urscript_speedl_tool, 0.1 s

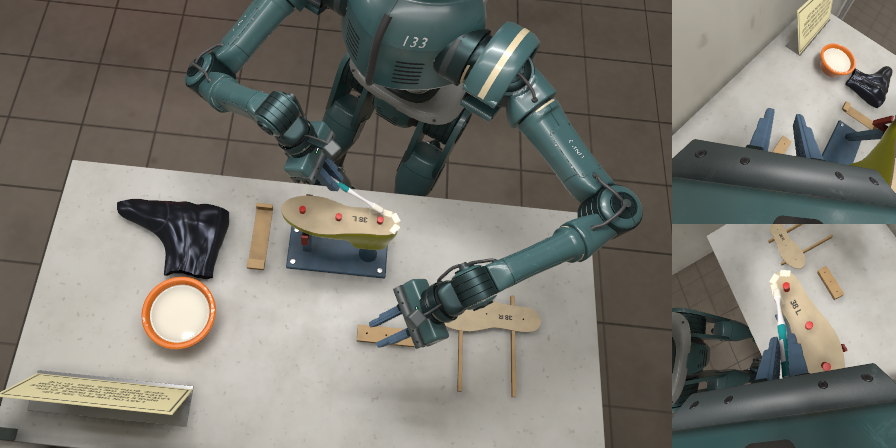R 38 1060 507, 50 84 -20, -36 -1 -93, 12. L 124 1083 213, -67 71 -22, -32 -1 95, 28. Base. Camera 1346, 4 93 37, 100 -4 0

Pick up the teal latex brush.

speedl(in_tool([-0.076, 0.035, -0.044, 0.00, 0.00, 0.00]), a=5) # right
rq_move(255) # right
speedl(in_tool([0.000, 0.000, 0.000, 0.00, 0.00, 0.00]), a=5) # left
rq_move(190) # left
set_base([0.000, 0.000, 0.00])
